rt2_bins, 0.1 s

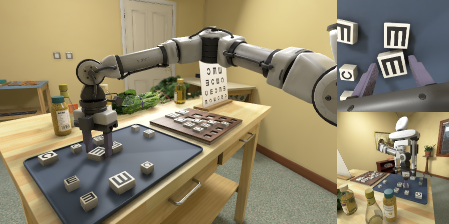R 749 205 26, 0 0 -100, -93 -36 0, 58. Base. Camera 284 430 288, 63 -72 -29, -75 -66 1

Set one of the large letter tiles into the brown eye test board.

0 128 128 128 128 128 128 214 128 128 128
